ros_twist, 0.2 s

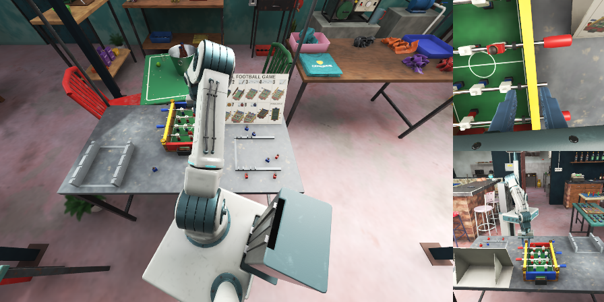R 360 -503 147, 0 -1 -100, -91 -41 0, 30. Base. Head -67 56. Camera -49 84 811, 22 -51 -83, -92 -39 0

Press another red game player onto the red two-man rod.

twist: {linear: {x: -0.245, y: 0.132, z: 0.004}, angular: {x: 0.03, y: -0.01, z: 0.00}}
gripper: {position: 0.029}
cmd_vel: {linear: {x: 0.000, y: 0.000}, angular: {z: 0.00}}
head: {pan: 0.00, tilt: 0.00}
